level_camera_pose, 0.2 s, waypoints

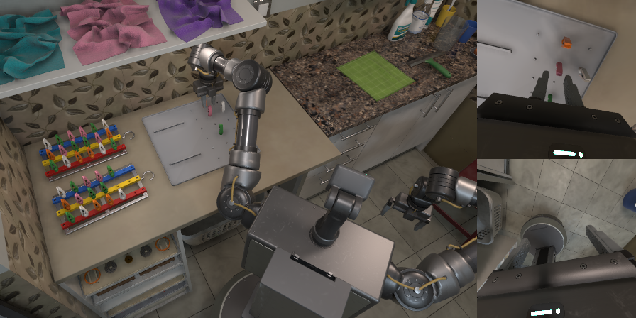R 640 1095 539, 0 100 0, 88 0 -47, 110. L -67 1033 1018, 0 100 0, 89 0 47, 30. Base. Camera 1977, 4 81 58, 100 -6 0
R660774385500600500588500453110 L483758504500600500589500547030 B500500500

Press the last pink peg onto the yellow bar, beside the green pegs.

L484759506500600500589500546030
